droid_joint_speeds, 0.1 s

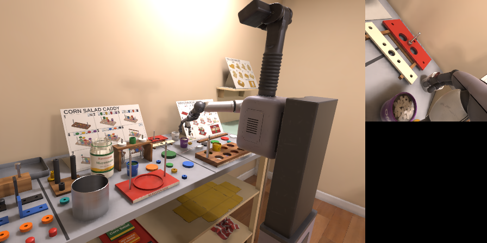R joints 83 45 90 92 -124 -62 55, 601 -130 951, -1 0 -100, 100 1 -1, 68, tips 13 -2 104, 20 80 105, 6 79 105, -9 34 55. Torso joints 809. Base. Camera -300 753 1317, 71 -67 -23, -68 -73 6

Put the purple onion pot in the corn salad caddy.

[0.00, -0.03, 0.00, -0.04, 0.00, 0.01, 0.00, 0.15, 0.000, 0.000, 0.000, 0.000, 0.000, 0.000, 0.000, 0.000, 0.000, 0.000, 0.000, 0.000, 0.000, 0.000, 0.000, 0.00]
